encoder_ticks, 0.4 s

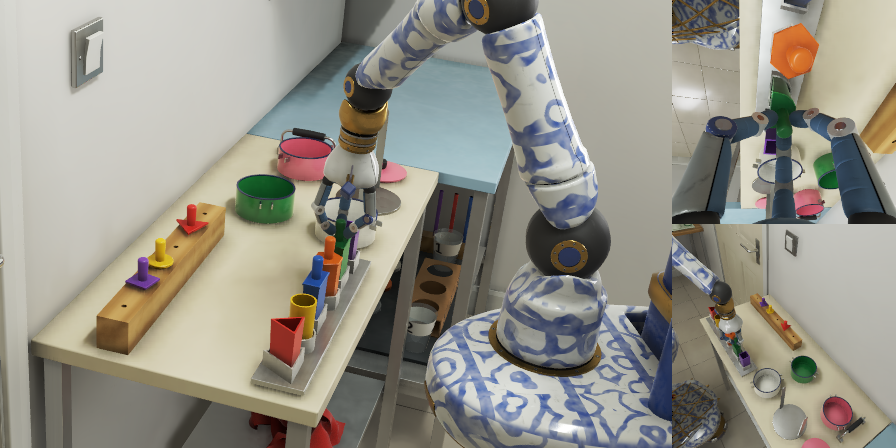R joints 17 20 -39 120 21 40 -27, 311 -314 120, 6 -8 -100, 73 -68 9, 13, tips 0 -16 145, 13 8 145, -11 6 145. Torso joints 509. Base. Camera 612 1194 885, -17 -88 -44, -98 14 10
2244,2280,1599,3418,2282,2500,1745,13,0,-16,145,13,8,145,-11,6,145,509,0,0,2048

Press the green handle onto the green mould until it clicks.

2242,2276,1597,3418,2278,2503,1747,27,0,-25,145,21,12,145,-20,11,145,509,0,0,2048
